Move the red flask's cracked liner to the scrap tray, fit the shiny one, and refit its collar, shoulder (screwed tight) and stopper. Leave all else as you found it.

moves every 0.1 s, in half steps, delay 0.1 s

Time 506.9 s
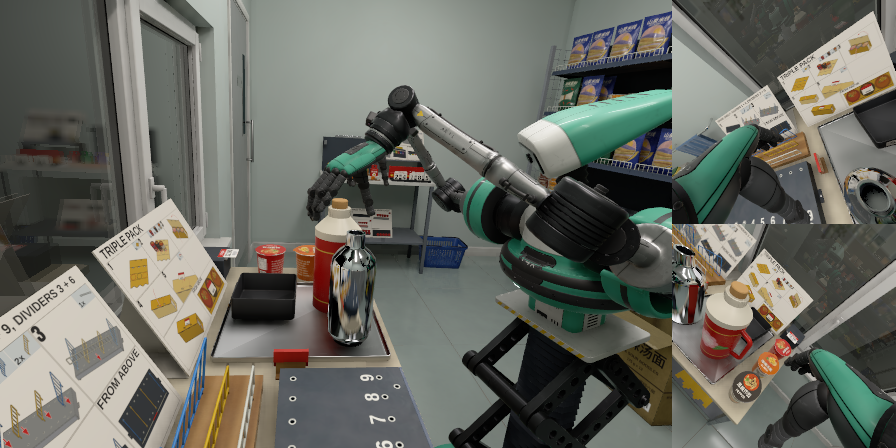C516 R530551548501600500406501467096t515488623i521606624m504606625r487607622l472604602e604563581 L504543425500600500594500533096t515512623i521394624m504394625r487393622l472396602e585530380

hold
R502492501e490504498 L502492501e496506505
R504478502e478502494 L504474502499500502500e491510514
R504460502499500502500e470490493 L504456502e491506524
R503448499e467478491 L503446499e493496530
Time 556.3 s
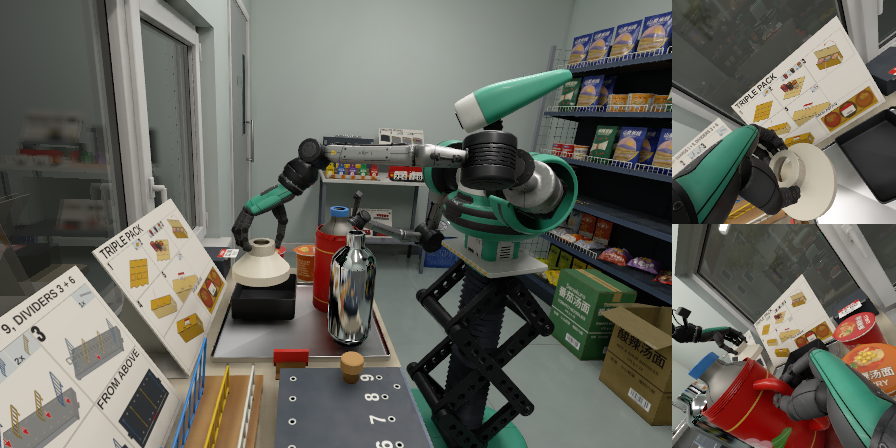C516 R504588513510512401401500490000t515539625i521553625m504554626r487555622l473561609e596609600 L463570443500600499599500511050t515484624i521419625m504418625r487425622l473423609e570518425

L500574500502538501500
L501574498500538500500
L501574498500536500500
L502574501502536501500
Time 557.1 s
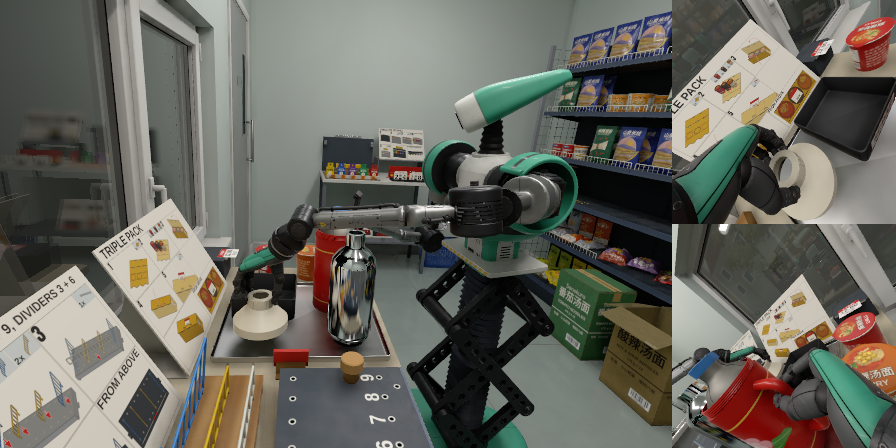C516 R504588513510512401401500490000t515539625i521553625m504554626r487555622l473561609e596609600 L463602443500600500590500457050t515484624i521419625m504418625r487425622l473423609e567541424

L500534500500510500500t502466490i499520497m501512498r501503499
Lt500488498i500507499m500504499r500501500
Lt500501500i500499500m500499500r500499500l500499500
Lt500501500i500499500m500499500r500498500l500498500
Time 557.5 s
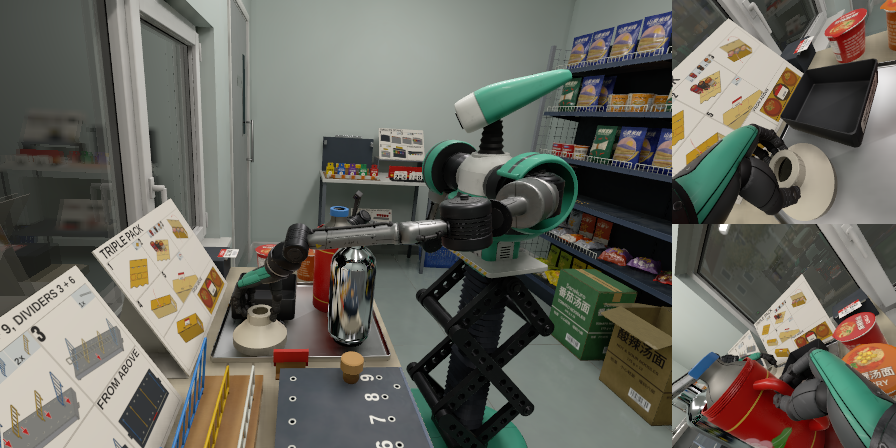C516 R504588513510512401401500490000t515539625i521553625m504554626r487555622l473561609e596609600 L463610443500600500586500448051t515484624i521419625m504418625r487425622l473423609e565546427

L500500500t500501500i500498500m500498500r500498500l500497500
Lt500501500i500498500m500498500r500497500l500497500
Lt500505500i500495500m500495500r500493500l501496500
Lt500512499i500492500m500492500r500488500l501493500
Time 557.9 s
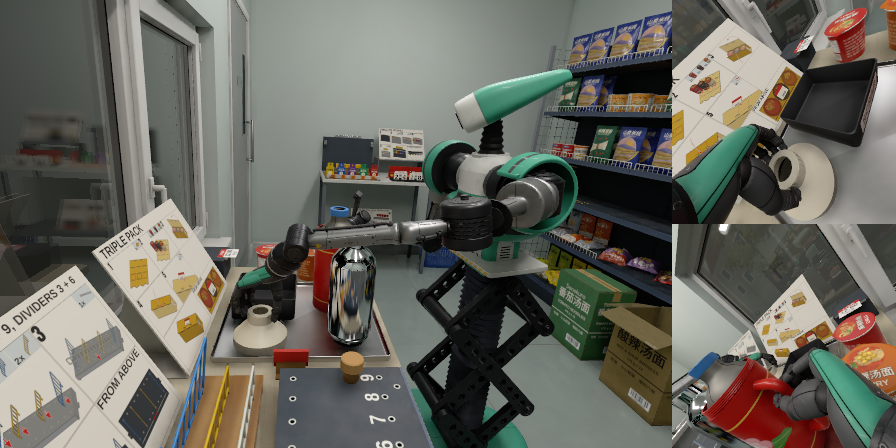C516 R504588513510512401401500490000t515539625i521553625m504554626r487555622l473561609e596609600 L463610443500600500586500448057t515487624i521415625m504415625r487422622l473419609e565546426

Lt500509500i500494500m500495500l500494500
Lt500504500i500499500m500499500r500495500l500496500
L502484501t500499500i500503500m500503500e502486496
L502460501500498500500t500498500l500497499e504472491
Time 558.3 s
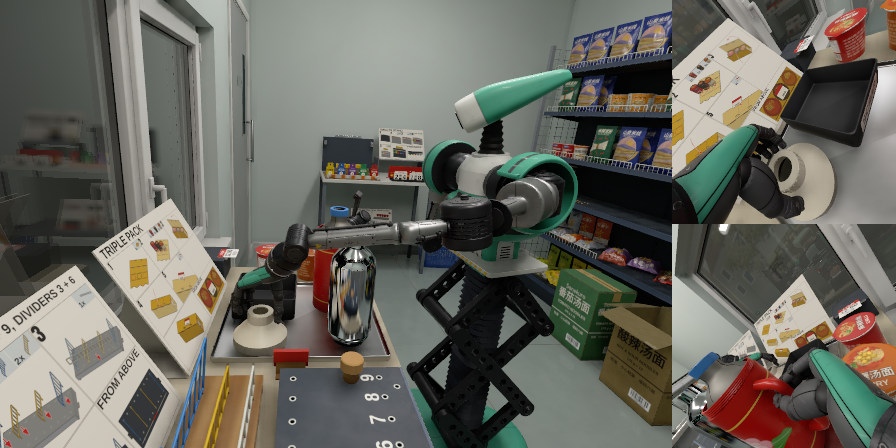C516 R504588513510512401401500490000t515539625i521553625m504554626r487555622l473561609e596609600 L464610443500600500586500448072t515496624i521410625m504409625r487411622l473412609e565546426

L509436509500496500500t500497500i500504500m500504500r500502500l500499500e514460480
L523422526500494500500t501490500i500505500m500502500e523452469
L538418542500494500500t500498500i500502500m500502500e535444463
L549426556500494500500l500501500e537444467
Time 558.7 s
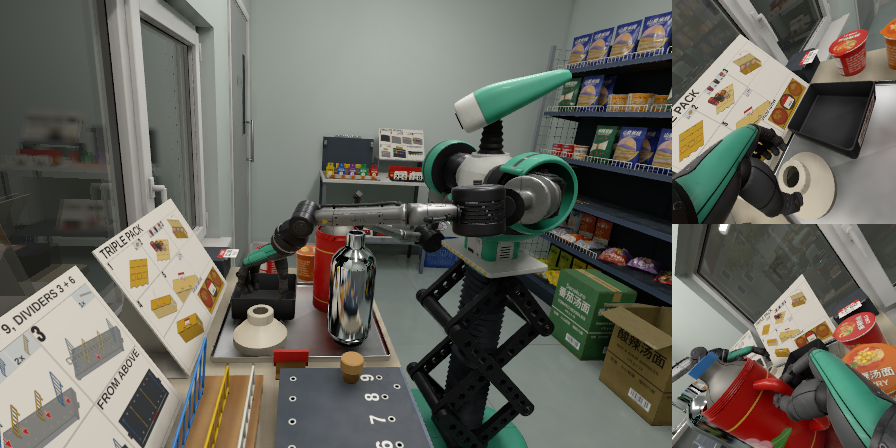C516 R504588513510512401401500490000t515539625i521553625m504554626r487555622l473561609e596609600 L467596447500600500587500451061t515490624i521415625m504413625r487413622l473411609e568538422

L554432560
L555432563501496498500i500499500
L555434563501494498500
L555434563501494498500
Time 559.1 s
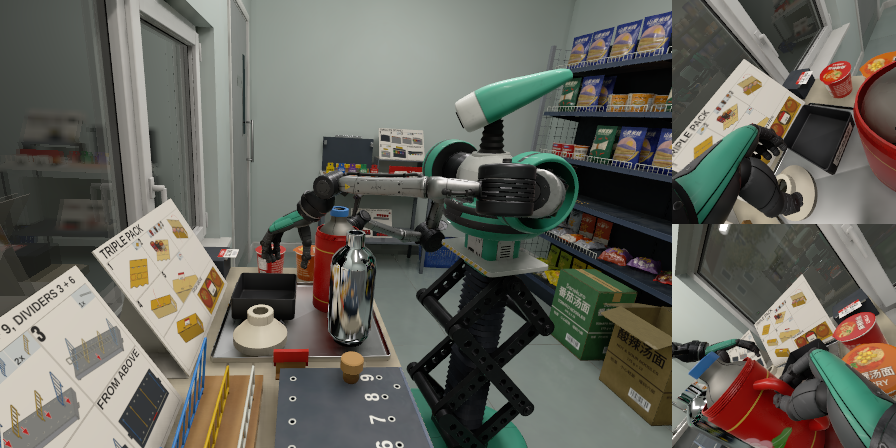C516 R504588513510512401401500490000t515539625i521553625m504554626r487555622l473561609e596609600 L478581460499600500589501455063t515492624i521414625m504414625r487413622l473412609e576528416

L555434563499494497500e521456497
L555434563499494497500e520454500
L555434563501494498500e516460503
L555430563500496500500e515458507
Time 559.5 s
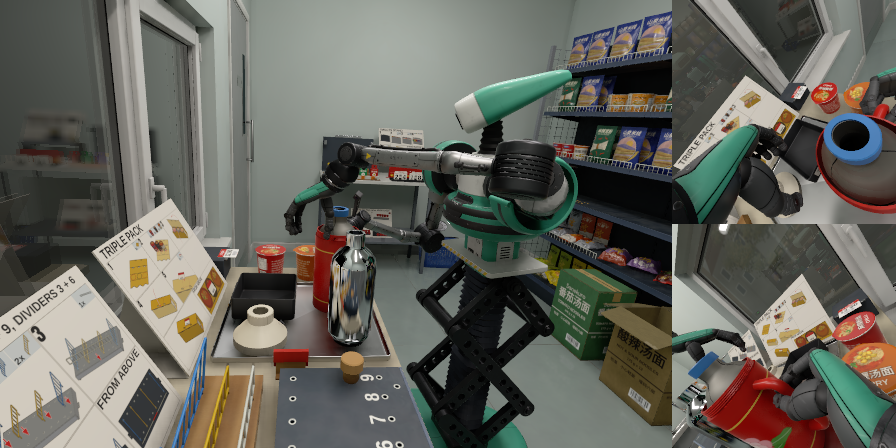C516 R504588513510512401401500490000t515539625i521553625m504554626r487555622l473561609e596610600 L488569471500600500591500459063t515492624i521414625m504414625r487413622l473411609e581519415

L555434563500496500500e510460511
L555434563501494498500e509458515
L547458555501494498500
L535498543500494500500
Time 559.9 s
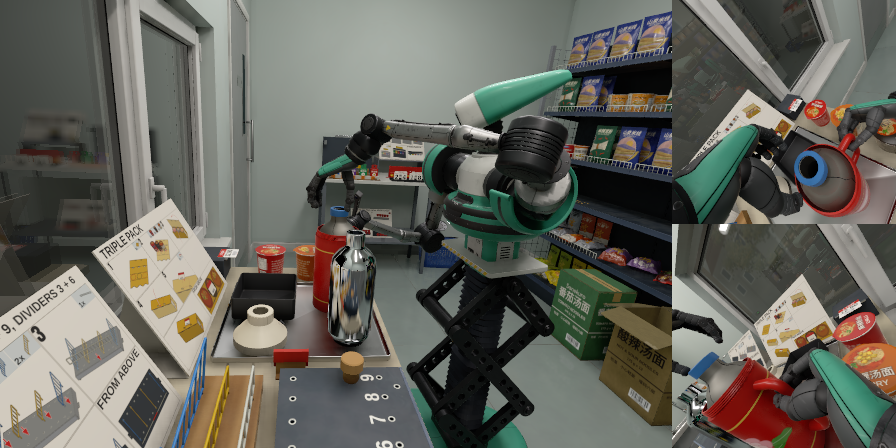C516 R504588513510512401401500490000t515539625i521553625m504554626r487555622l473561609e596609600 L501553486500600500593501463063t515492624i521414625m504414625r487413622l473411609e584510416

L521526525t500493500i500506500m500506500r500505500l500506500
L508534510501498498500t500488500i500512500m500511500r500511500l500512500
L502528501t500493500i500508500m500508500r500508500l500507500
Lt501489499i500505499m500502499r500506500l500504500
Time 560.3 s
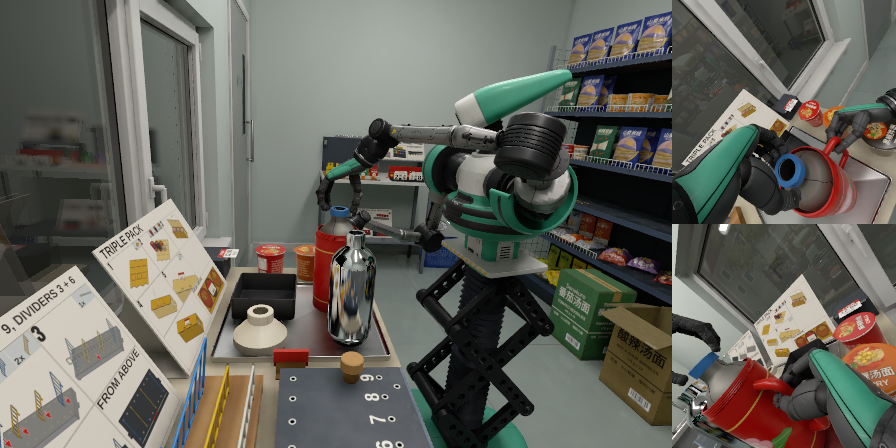C516 R504588513510512401401500490000t515539625i521553625m504554626r487555622l473561609e596609600 L505558491500600500594500466047t515484624i521422625m504421625r487421622l473421609e583508417

L502502501t502474494i499512498m500505498r500504500l500503500
Lt504460486i499521495m501510497
Lt504460485i499524494m501512497
Lt504461485i499527493m501515497r500503500l500502500
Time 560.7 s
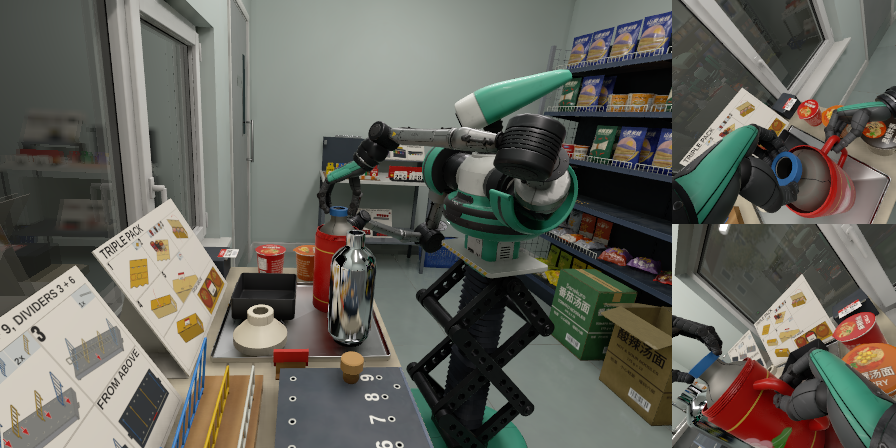C516 R504588513510512401401500490000t515539625i521553625m504554626r487555622l473561609e596609600 L505559491500600500594500466041t515478623i521422625m504422625r487426622l473424609e583509417

Ll500503500
Lt504466488i499525495m500514497
Lt503471491i499519496m500511497
Lt502477494i499516497m500509498
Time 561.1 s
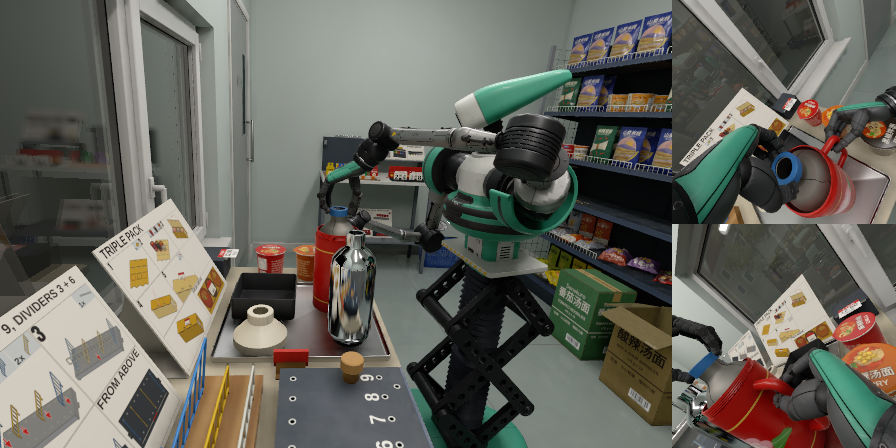C516 R504588513510512401401500490000t515539625i521553625m504554626r487555622l473561609e596609600 L505559491500600500594500466041t515478624i521423625m504422625r487428622l473427609e583509417

Lt501483496i500513498m501507498
Lt501487498i500511499m501506499
Lt501489498i500509499m501505499
L499500497t501488498i499510499m500506499
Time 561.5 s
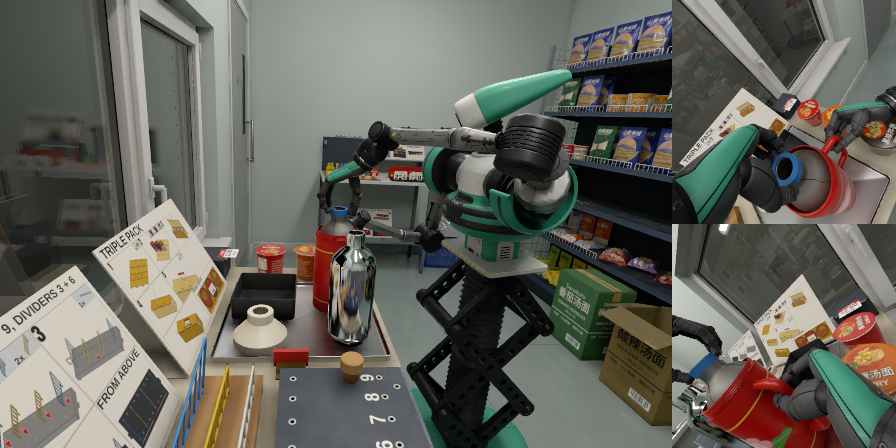C516 R504588513510512401401500490000t515539625i521553625m504554626r487555622l473561609e596609600 L505559491500600500594500466042t515480624i522423625m504422625r487428622l473427609e583509417

Lt501484497i499511498
Lt502479495i499514497m500507498
Lt502477494m500507498
Lt502476494i499515497m500509498r500502500l500501500
L500496500t502475494i499516497
L500474500500502500500
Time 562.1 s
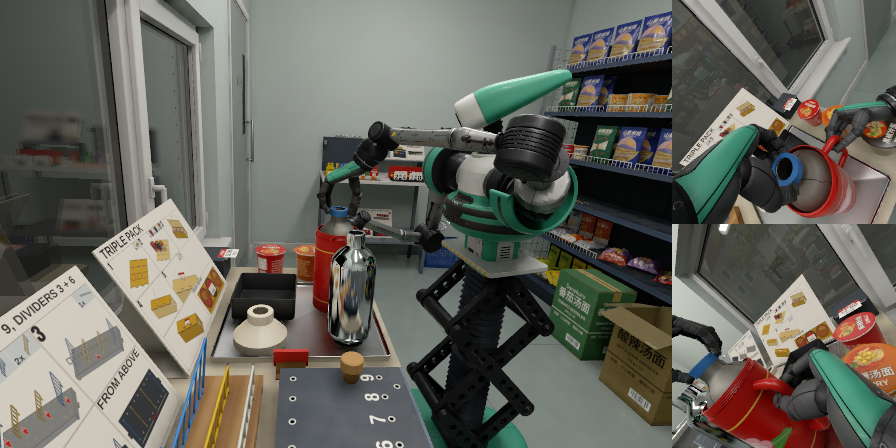C516 R504588513510512401401500490000t515539625i521553625m504554626r487555622l473561609e596609600 L505559491500600500594500466041t515480624i521424625m503423625r487429622l473427609e583509417

L495450496
L479450475500506500500t502477494i500515497
L458470452498508499500t502478495i500514498m501508499e501502498
L443510436500508500500t502479496
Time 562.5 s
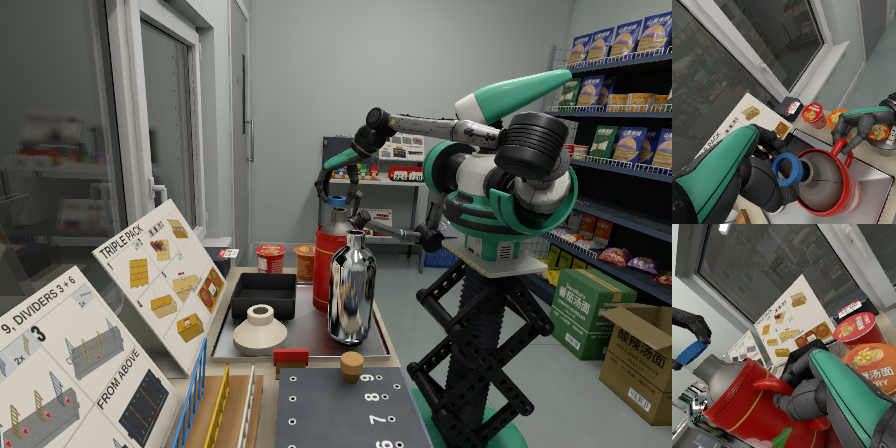C516 R504588514510512401401500490000t515539625i521553625m504554626r487555622l473561609e596609600 L502550487500600500593500463041t515480624i521424625m503423625r487430622l473428609e584508417

L439542432500506500500t502480496i499513498
L438560429500504500500t502481496m500507498
L438560429499504502500t501484496i499510498m500506498
L440558430499506502500t501486497i499509498
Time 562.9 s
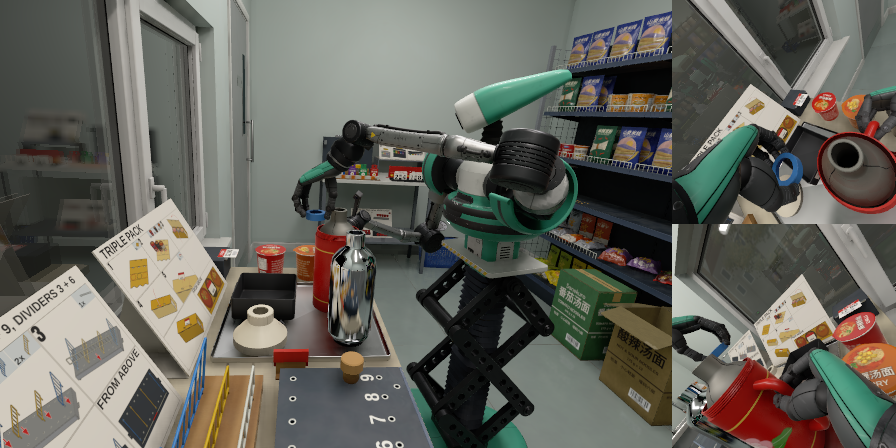C516 R504588513510512401401500490000t515539625i521553625m504554626r487555622l473561609e596609600 L489559472501600500591499459042t515480624i521424626m504423626r487430622l473428609e581514416

L441558433499506502500t501487498e480532504
L439560432500504500500t501482497i499511499
L439560432502504501500t502476495i500514498m501507499
L442564434501506503500t502475494m501507498
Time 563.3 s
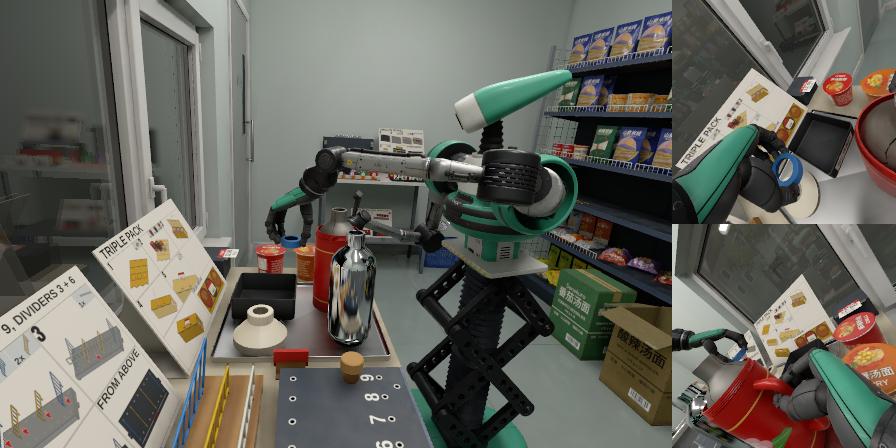C516 R504588514510512401401500490000t515539625i521553625m504554626r487555622l473561609e596610600 L476572458501600500589499455042t515481624i521424626m504424625r487430622l473428609e576522417

L445570437499506502500t502478495
L454580448499506502500t502482496i499512498
L463590461499506502500t502484496i499510498m500507498
L476592476499504502500t501485497m500506499e475546526
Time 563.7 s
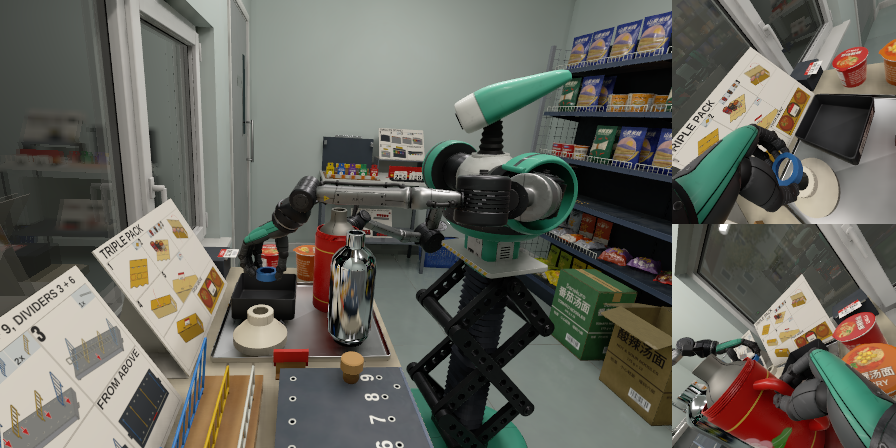C516 R504588513510512401401500490000t515539625i521553625m504554626r487555622l473561609e596610600 L466586446501600500587500451042t515480624i522424626m504423625r487430622l473428609e569534422

L488586488499504502500e484540521
L496564494t502481496i499512498m500507499e492530512
L500540500t501484497i499510499m500505499
L500516500t500495500i500503500m500502500
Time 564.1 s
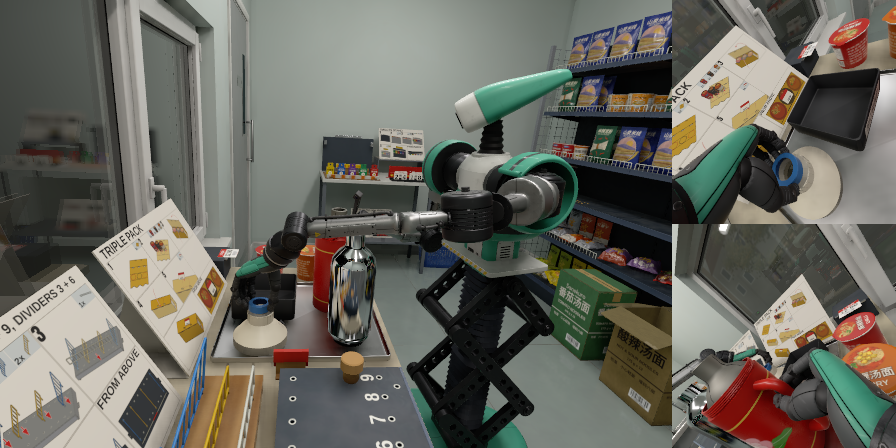C516 R504588513510512401401500490000t515539625i521553625m504554626r487555622l473561609e596609600 L463605442500600500586500448042t515481624i521424625m504424625r487430622l473428609e565543426

Lt500501500i500499500m500499500r500499500l500499500
L500502500t500501500i500499500m500498500r500498500l500498500
Lt500501500i500498500m500498500r500497500l500497500
Lt500502500i500498500m500497500r500497500l500497500
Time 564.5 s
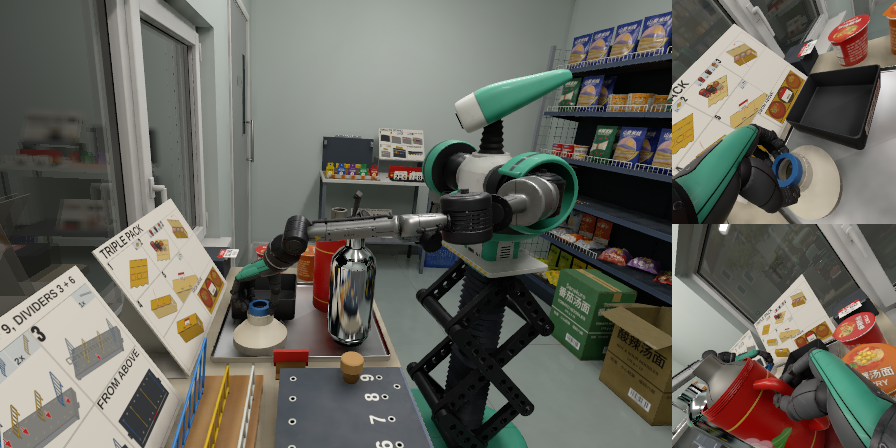C516 R504588513510512401401500490000t515539625i521553625m504554626r487555622l473561609e596609600 L463606442500600500586500448046t515483625i522422626m504422625r487429622l473426609e564544427

Lt500507500i500494500m500495500r500493500l500493500
Lt500507500i500493500m500495500r500488500l501492500
Li500496500m500497500
Ll500495500
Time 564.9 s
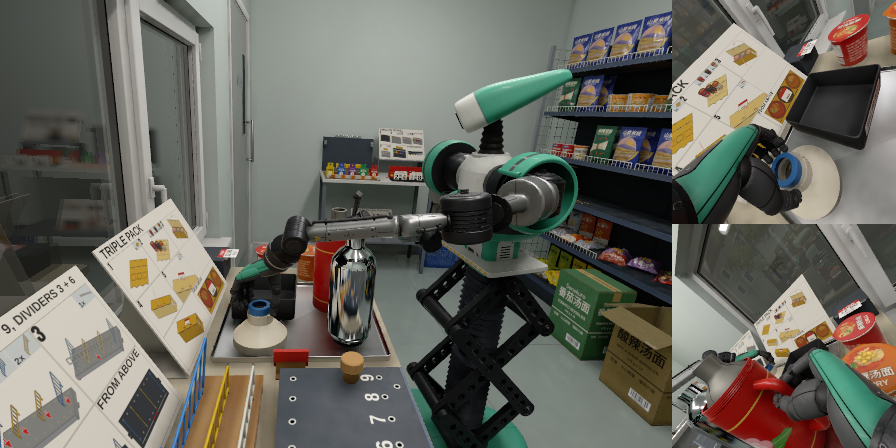C516 R504588514510512401401500490000t515539625i521553625m504554626r487555622l473561609e596609600 L463606442500600500586500448056t515488625i522417626m504417625r487421622l473420609e564544427

L500486500l499496500
L502462501500496500500i499501500
L507436503500490500500t500498500i499500500m500501500r500501500l499500500
L517416510500486500500t501492500i499503500m500502500l500501500
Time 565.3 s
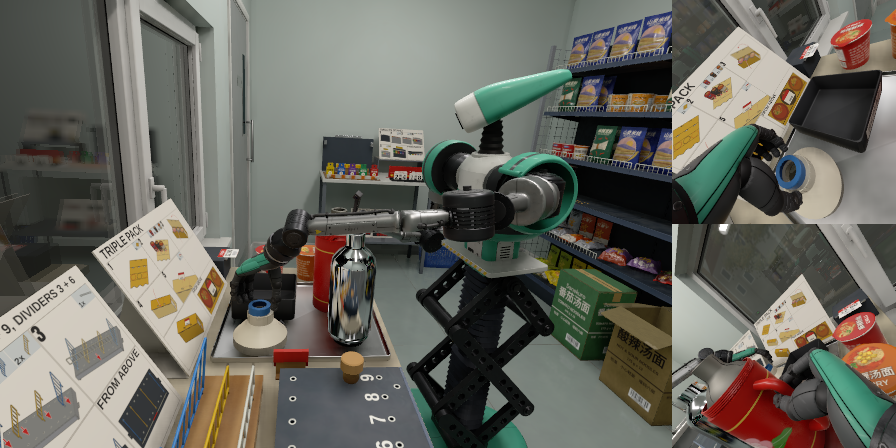C516 R504588513510512401401500490000t515539625i521553625m504554626r487555622l473561609e596609600 L463601442500600500587500450059t515490625i521416626m504416625r487416622l472414609e565542426

Rt500501500 L535410520500486500500t500498500i500501500m500501500
Rt500501500i500499500 L556420532500486500500t500501500e549438456
Rt500499500i500501500m500501500r500501500l500501500 L571434542501486498500e557440458
Rt500498500i500502500m500502500r500502500l500502500e500500500 L579444548501486498500e556448464
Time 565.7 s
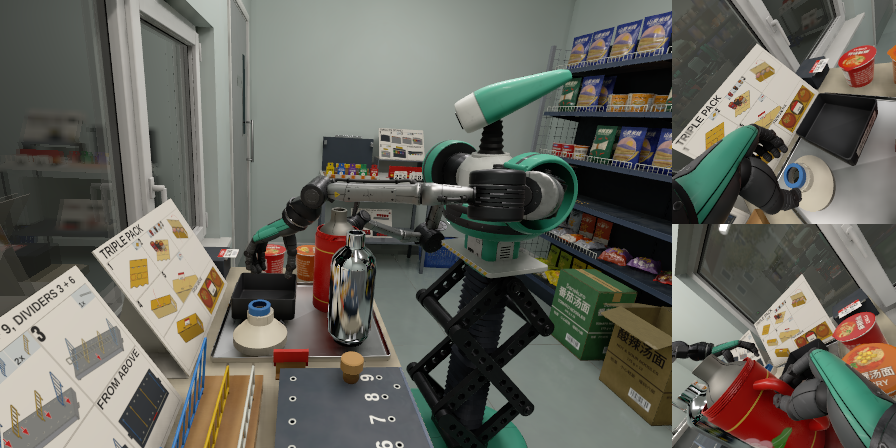C516 R504588514510512401401500490000t515538625i521553626m504554626r487555622l473561609e596609600 L472583448499600500592501460055t515488625i521417626m504418625r487416622l472415609e573530418

Rt500497500i500503500m500503500r500503500l500503500 L578446551501486498500
Rt500497500i500504500m500504500r500504500l500503500 L572450558499486497500
Rt500493500i500509500m500508500r500508500l500508500 L565446563499486497500
Rt500490500i500512500m500511500r500510500l500510500 L560446570501486498500
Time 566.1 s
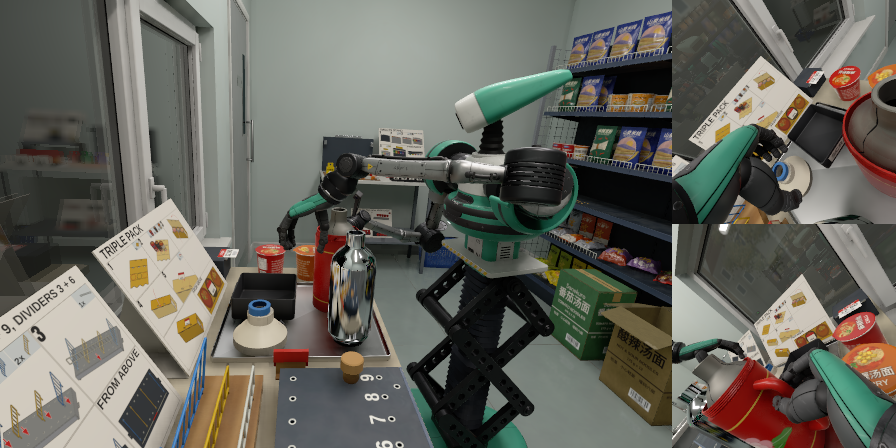C516 R504588513510512401401500490007t515535625i521556625m504558625r487559622l473564609e596609600 L487572459499600500595500470056t515489625i521417626m504418625r487416622l472415609e584521411

Rl500507500 L553446575501486498500e508458510
Ri500505500l500502500 L547448579499486497500
Rl500498500 L543448584498486499500
L538448586500486500500
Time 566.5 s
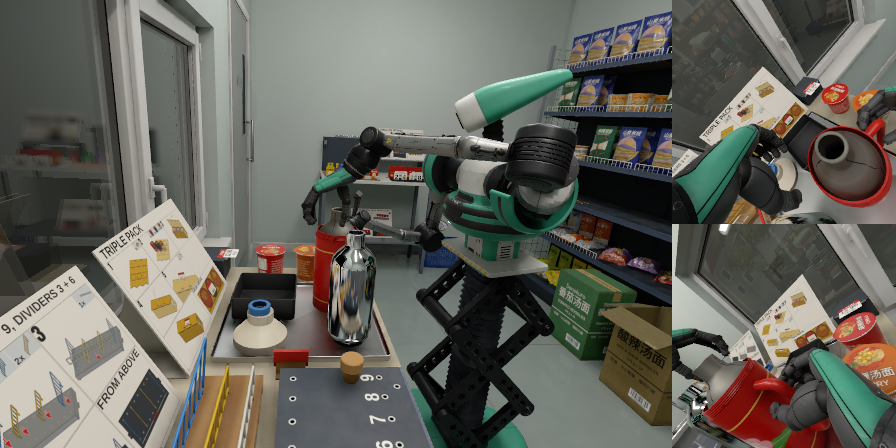C516 R504588513510512401401500490026t515526625i521567625m504567625r487568622l473572609e596609600 L499561475500600500598500481056t515489625i521417626m504418625r487416622l472415609e587512413

L530468578501486498500
L523506559501486498500e480472533
L515534535500488500500t500496500i500504500m500505500r500505500l500505500
L507538514t500490500i500510500m500511500r500511500l500510500
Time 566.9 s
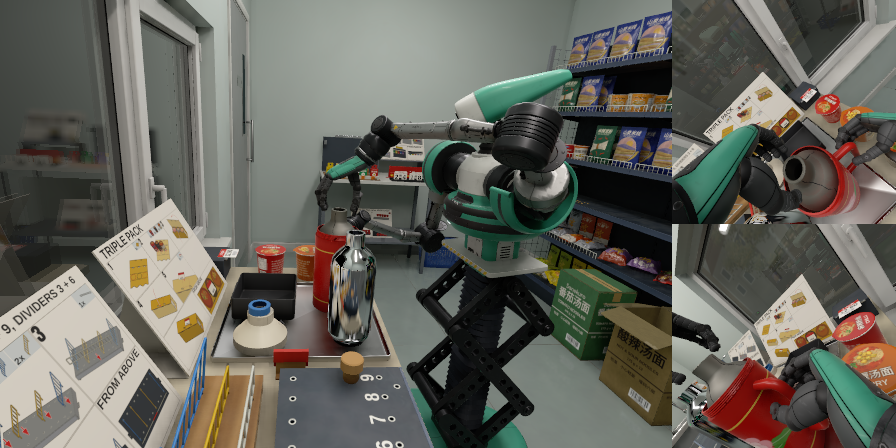C516 R504588514510512401401500490027t515526625i521567625m504568625r487568622l473570609e596609600 L505557490500600500600500491056t515489625i521417626m504418626r487417622l472415609e583505420

L503528503t500489500i500511500m500512500r500512500l500511500
L500514500t500489500i500512500m500511500r500512500l500511500
Lt500496500i500506500m500506500r500506500l500504500
Lt501487497i500508498m500503498r500504500l500504500
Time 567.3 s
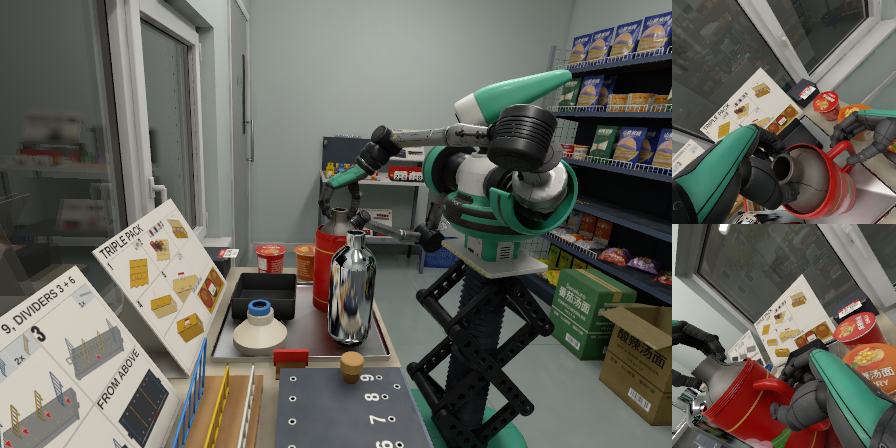C516 R504588513510512401401500490027t515526625i521567625m504568625r487568622l473570609e596610600 L505562491499600500600501493036t515480625i521428626m504429626r487431622l472429609e581505421

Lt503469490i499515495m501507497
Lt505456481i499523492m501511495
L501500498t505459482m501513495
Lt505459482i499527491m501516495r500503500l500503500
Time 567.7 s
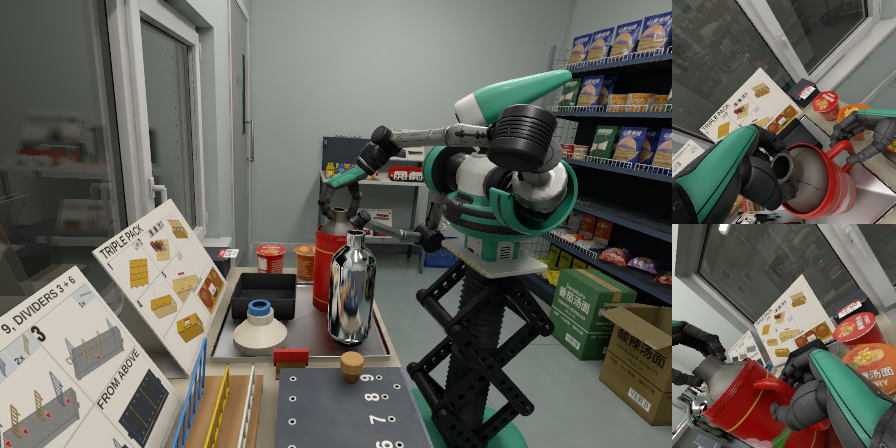C516 R504588514510512401401500490027t515526625i521567625m504568625r487568622l473570609e596610600 L505562491500600500600500492033t515476624i521427626m504428625r487433622l472431609e581505421

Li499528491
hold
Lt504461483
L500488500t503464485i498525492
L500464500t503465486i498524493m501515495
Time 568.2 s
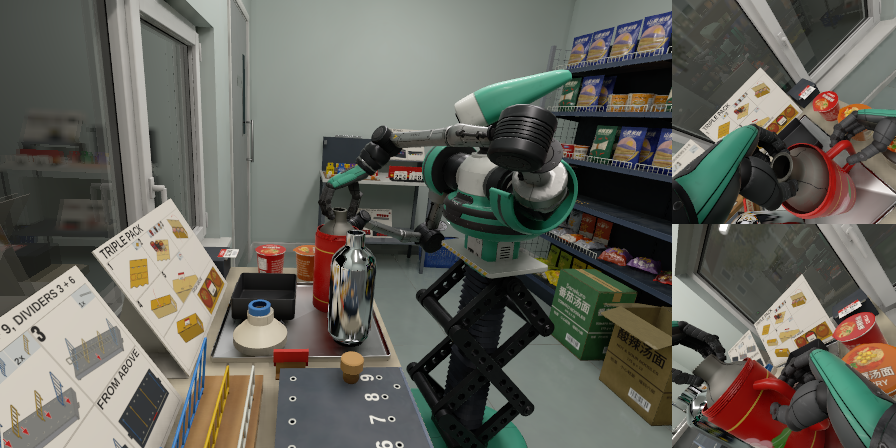C516 R504588514510512401401500490027t515526625i521567625m504568625r487568622l473570609e596609600 L505562491499600500600501492033t516476624i522427626m504428626r487436622l472434609e581505421

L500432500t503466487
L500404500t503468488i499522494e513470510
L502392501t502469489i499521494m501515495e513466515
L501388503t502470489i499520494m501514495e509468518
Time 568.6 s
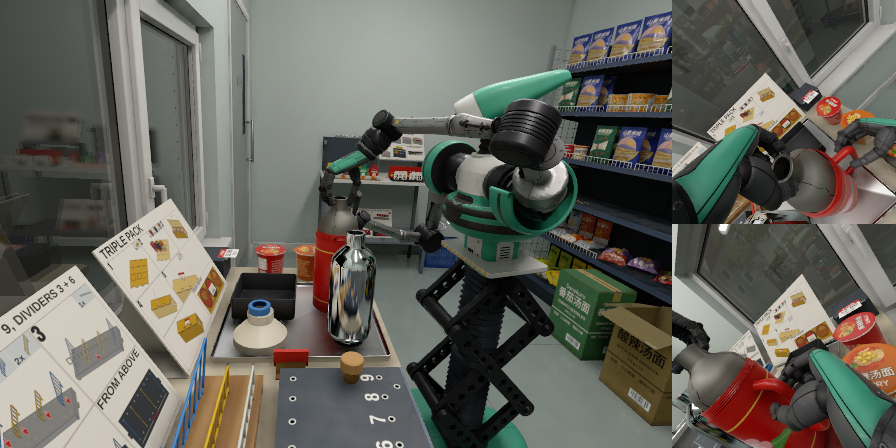C516 R504588513510512401401500490027t515526625i521567625m504568625r487568622l473570609e596609600 L505550491500600500600500493033t516476624i521428626m504427626r487436622l472434609e583502422

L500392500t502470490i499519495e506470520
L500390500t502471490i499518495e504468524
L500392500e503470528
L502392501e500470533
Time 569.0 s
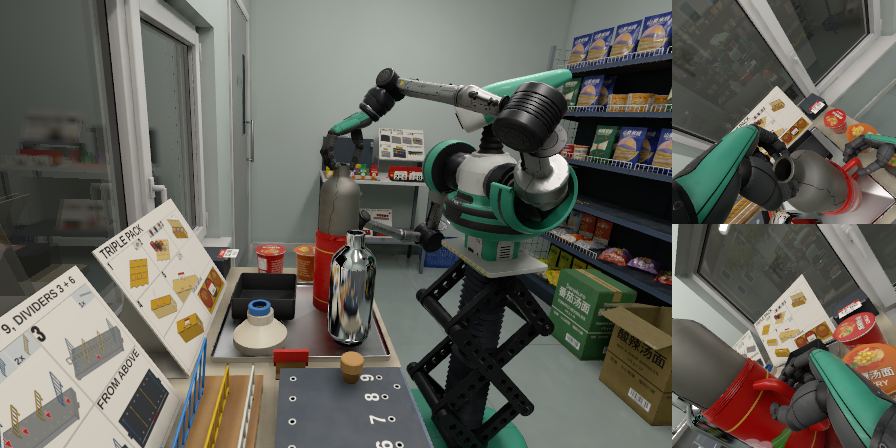C516 R504588514510512401401500490027t515526625i521567625m504568625r487568622l473570609e596609600 L505527491500600500600500492033t515477624i521429625m504427626r487436622l472434609e585495426

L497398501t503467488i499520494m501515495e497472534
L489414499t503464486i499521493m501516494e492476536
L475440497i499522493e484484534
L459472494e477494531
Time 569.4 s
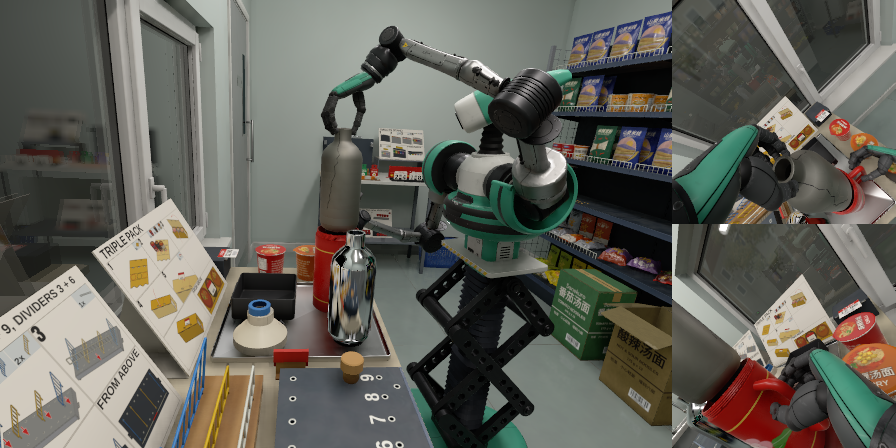C516 R504588514510512401401500490027t515526625i521567625m504568625r487568622l473570609e596609600 L504506491500600500600500492033t515476624i522429625m504427626r487436622l472434609e584490433

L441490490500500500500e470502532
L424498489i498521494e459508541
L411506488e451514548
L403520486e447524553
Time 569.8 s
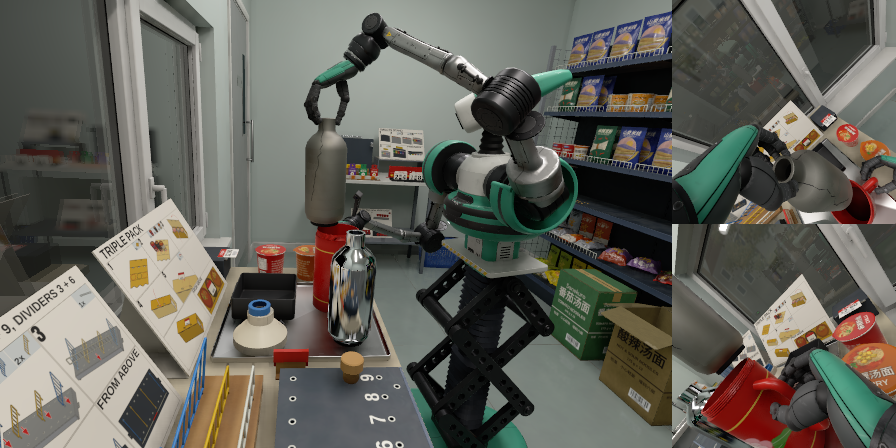C516 R504588513510512401401500490027t515526625i521567625m504568625r487568622l473570609e596609600 L492503489500600500600500492033t515476624i522429625m504427626r487436622l472434609e577490440

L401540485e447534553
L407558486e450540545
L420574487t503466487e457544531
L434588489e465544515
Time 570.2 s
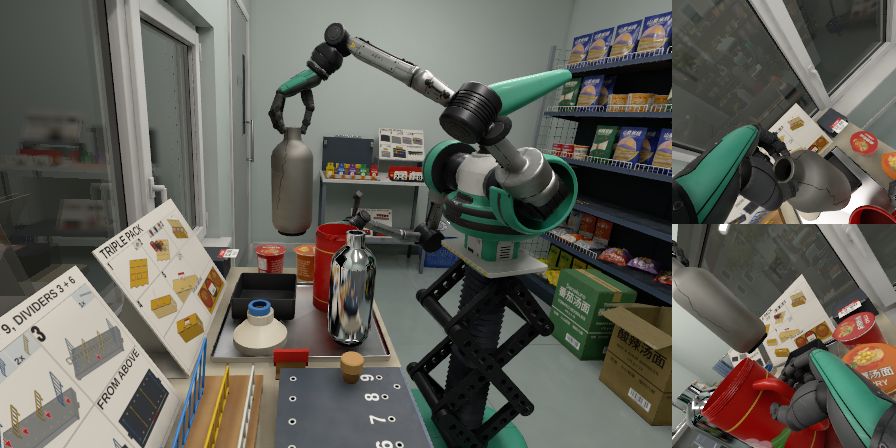C516 R504588514510512401401500490027t515526625i521567625m504568625r487568622l473570609e596609600 L471511486501600500600499492033t515476624i521429626m504427626r487436622l472434609e566496452

L451600491e475542493
L468606494e485540475
L482602496e493534468
L494588499
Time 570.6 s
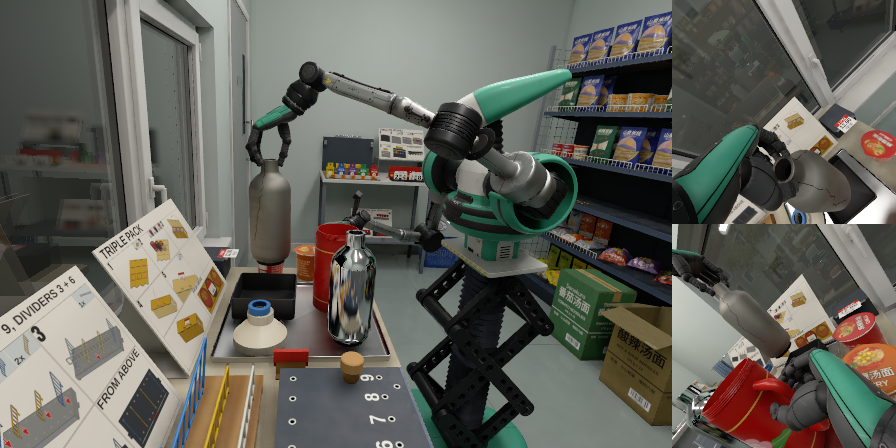C516 R504588514510512401401500490027t515526625i521567625m504568625r487568622l473570609e596609600 L460532484500600500600500492033t515477624i521429626m504427626r487436622l472434609e560506452

L499560502
L502526501
hold
hold
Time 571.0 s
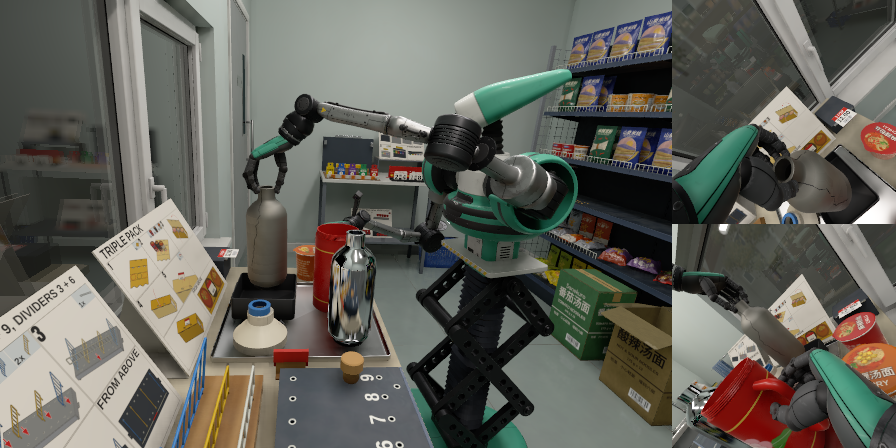C516 R504588513510512401401500490027t515526625i521567625m504568625r487568622l473570609e596609600 L458546484500600500600500492033t515477624i521429626m504427626r487436622l472434609e559510447

L502496501
hold
L502500501
L502518501
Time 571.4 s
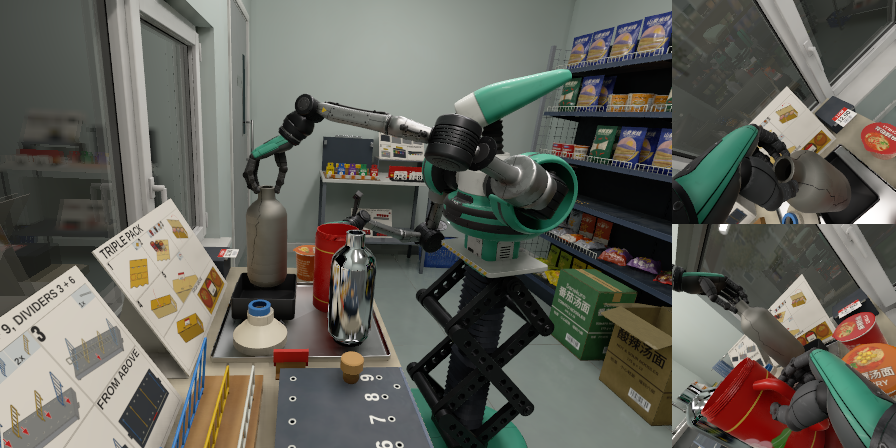C516 R504588514510512401401500490027t515526625i521567625m504568625r487568622l473570609e596609600 L459546484500600500600500492033t515477624i521429626m504427626r487436622l472434609e559510447

L502542501
L500558500
L501558498
L501546498e501514489
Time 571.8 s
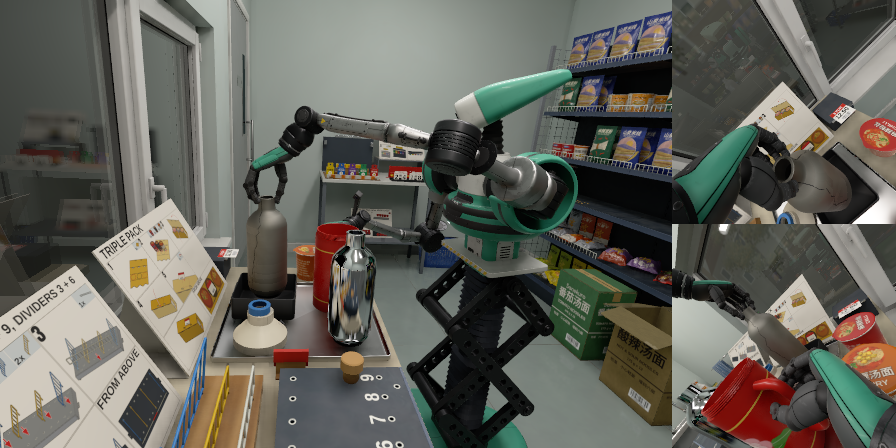C516 R504588514510512401401500490027t515526625i521567625m504568625r487568622l473570609e596609600 L458554484500600500600500492033t515476624i521429626m504427626r487436622l472434609e559513445

L502532501t502472491i499517496m501513496e500506496
Lt500489498i500506499m500505499
Lt500501500i500499500m500499500
L499506497501500498500t500501500r500498500l500498500
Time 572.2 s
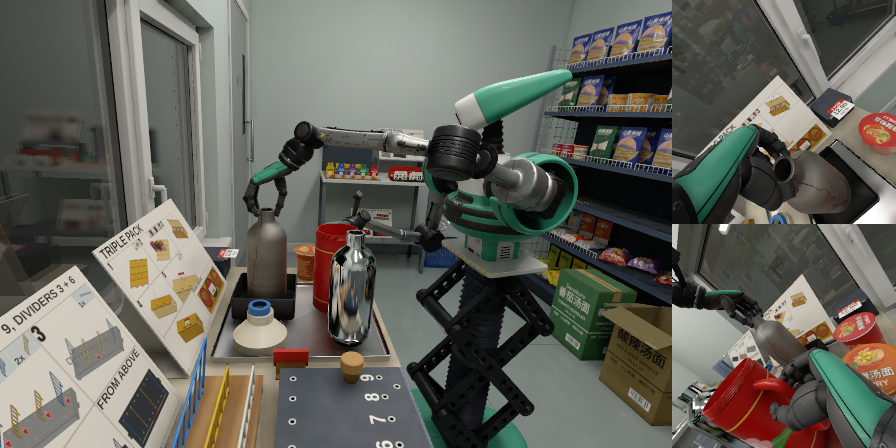C516 R504588514510512401401500490027t515526625i521567625m504568625r487568622l473570609e596609600 L459561484499600500600501492034t515477624i522429626m504427626r487436622l472434609e559515443

Lt500501500i500498500m500498500r500497500l500497500
Lt500501500i500497500m500497500r500497500l500497500
Lt500504500i500495500m500495500r500494500l500494500
Lt500509500i500492500m500492500r500488500l500486500
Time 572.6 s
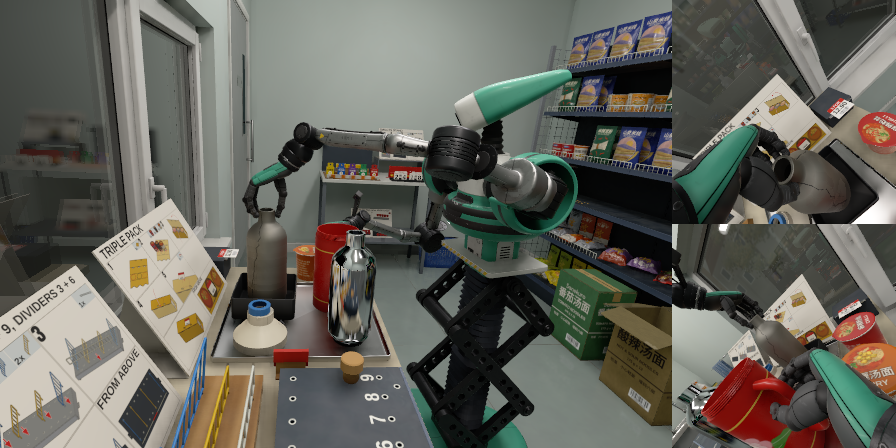C516 R504588513510512401401500490027t515526625i521567625m504568625r487568622l473570609e596609600 L458562484500600500600500492039t515480625i522426626m504425626r487434622l472431609e559515443

Lt500509499i499495499m500496499r500488500
Lt500505499r500491499
Lt499500500
L500488500t500500501i500497500m500498500r500496500l500497500
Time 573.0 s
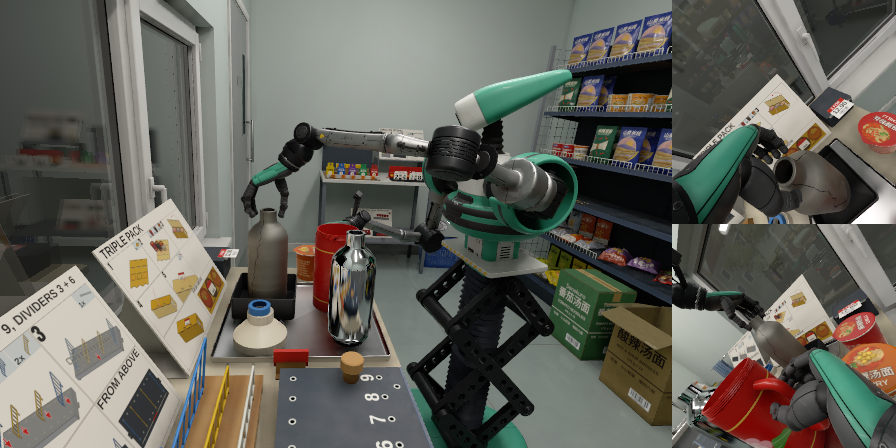C516 R504588514510512401401500490027t515526625i521567625m504568625r487568622l473570609e596609600 L459562484500600500600500492054t515489624i521420625m504419625r487421622l472418610e559515443

L502464501
L514448493500502500500
L539448478500504500500
L562462461500504500500e547472436
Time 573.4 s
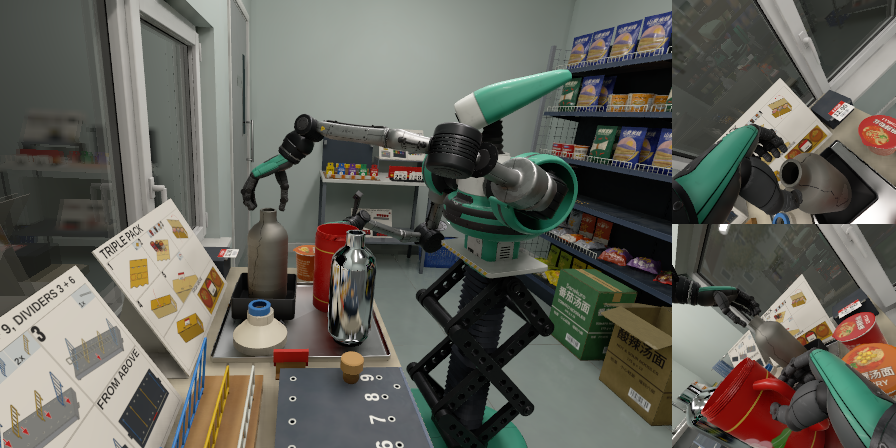C516 R504588514510512401401500490027t515526625i521567625m504568625r487568622l473570609e596609600 L459555483500600500600500492057t515489625i521417625m504418625r487417622l472415610e560513443

L576480449500504500500e562474423
L585496445
L588502444500502500500
L587502445501504498500
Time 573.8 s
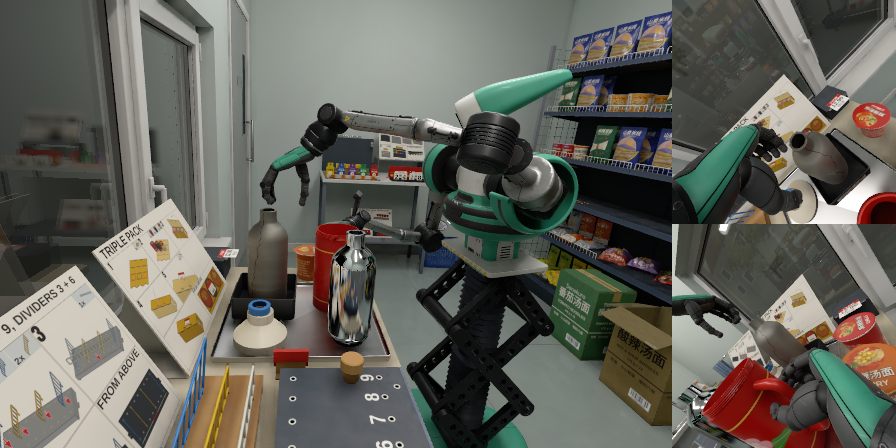C516 R504588513510512401401500490027t515526625i521567625m504568625r487568622l473570609e596609600 L475551474499600500599501489057t515489625i521417625m504417625r487417622l472415610e572509427

L587502445499504497500
L587502445499504497500
L587502445e582518446
L588502444501504498500e584526451
